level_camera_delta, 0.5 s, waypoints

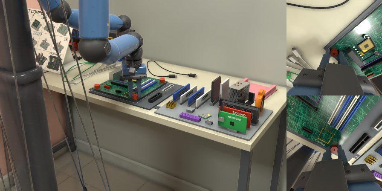R -51 629 1397, 0 100 0, 99 0 14, 23. L -102 627 1689, 0 100 0, 3 0 -100, 29. Base. Camera 1489, -1 42 91, 100 3 0

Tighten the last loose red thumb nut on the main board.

R500499500500635500493 L499503500500467500500 B500500500
